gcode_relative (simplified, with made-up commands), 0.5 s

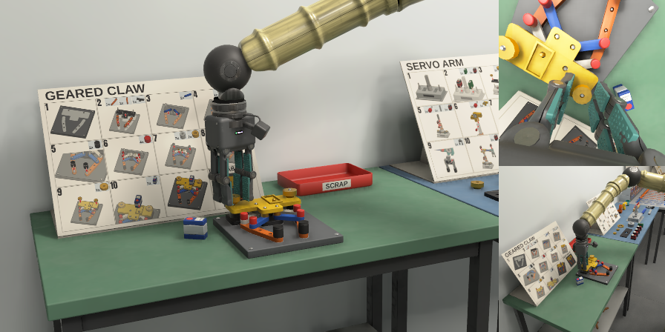R 878 -64 832, 0 0 -100, 25 97 0, 34. Base. Camera 55 869 1188, 62 -74 -24, -77 -63 -4

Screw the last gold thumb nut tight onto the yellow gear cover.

G91 G1 X0.0 Y0.0 Z0.0 A0.0 B0.0 C0.3 S0.0
